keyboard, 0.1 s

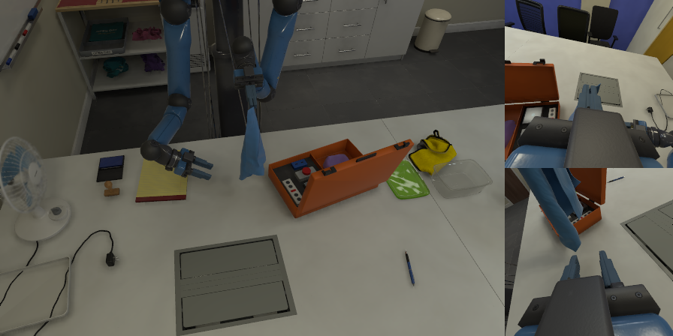R -172 991 890, 87 49 -2, -7 9 -99, 39. L -1 705 930, 16 41 -90, -99 0 -17, 2. Base. Camera 1182, 0 74 67, 100 0 0

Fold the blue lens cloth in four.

R> d3 r3 s2 q2 l3 z3 L> x2
